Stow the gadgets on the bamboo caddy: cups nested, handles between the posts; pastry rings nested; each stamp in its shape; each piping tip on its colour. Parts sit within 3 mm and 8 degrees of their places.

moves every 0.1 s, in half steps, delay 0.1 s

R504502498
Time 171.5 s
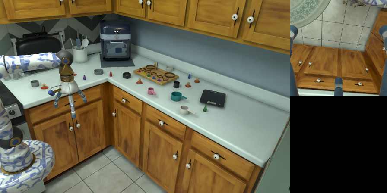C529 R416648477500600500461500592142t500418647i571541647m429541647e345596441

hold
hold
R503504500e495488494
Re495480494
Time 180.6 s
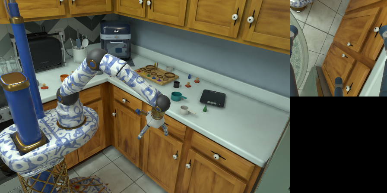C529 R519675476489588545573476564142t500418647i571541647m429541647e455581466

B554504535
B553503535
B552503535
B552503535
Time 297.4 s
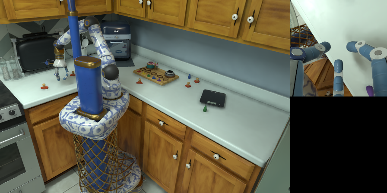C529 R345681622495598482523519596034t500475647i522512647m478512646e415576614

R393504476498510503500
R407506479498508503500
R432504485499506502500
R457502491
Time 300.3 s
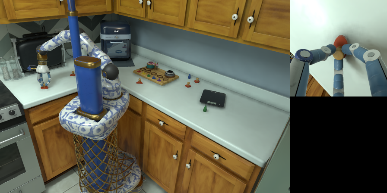C529 R317691615494598480530521593016t500486647i513508647m484510647e394594615

hold
Ri492495496
hold
R500494500t500507497i492495495m510494495
R502482501
R510468503i491495495
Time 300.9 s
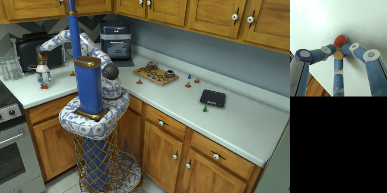C529 R317690615494598480530521593016t500486647i513507647m484509647e394594615

R525454506500502500500
R546450512500506500500m510494495
R567452517500508500500t500508496i490494495m511494494e562448503
R583464522498510499500t500509496m512493494
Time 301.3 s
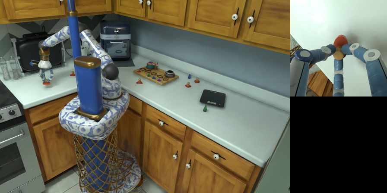C529 R324681617493598481532521592016t500486647i513507646m484509647e400587614

R595480525498512499500i489494494
R601494527500512497500
R606498528500512497500
R609498528500512497500
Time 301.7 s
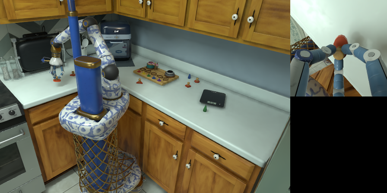C529 R343677622491598481540521589015t500486646i513507646m484509646e415576613

R609500528500512497500
R609500528500512497500
R609500528500512497500
R609498528500514497500
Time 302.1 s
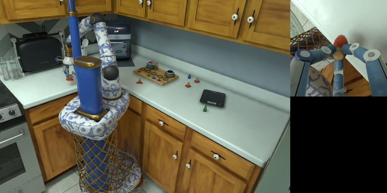C529 R366677628490598482548520585015t500486646i513507646m484509646e429568608

R609498528500514497500
R608498529500512497500
R608500529498512499500
R606500528498512499500
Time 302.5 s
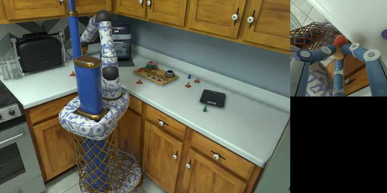C529 R388677634489598483556520580015t500486646i513507646m484509646e439563601

R606498528501514498500
R608498529501514498500
R609498528500512497500
R609498528500512497500
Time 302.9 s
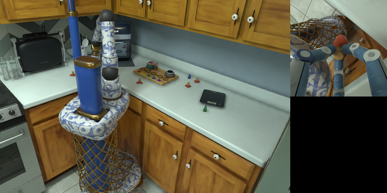C529 R411676640487598485564520574015t500486646i513507646m484509646e446561595

R608498529500512497500
R606498528500512497500
R608500529500512497500
R608500529500514497500
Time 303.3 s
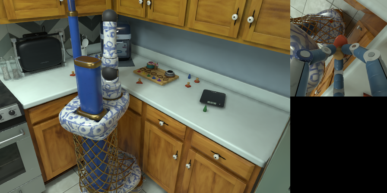C529 R433676646486598486570520569015t500486646i513507646m484509646e450561594

R608498529501514498500
R608498529502512497500
R608498529500512497500
R608498529500512497500
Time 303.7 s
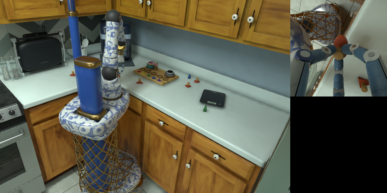C529 R455676652485598488576520562015t500486646i513507646m484509646e455561597

R609500530501514498500
R609500528501514498500
R608498529500512497500
R608498529500512497500i489495494
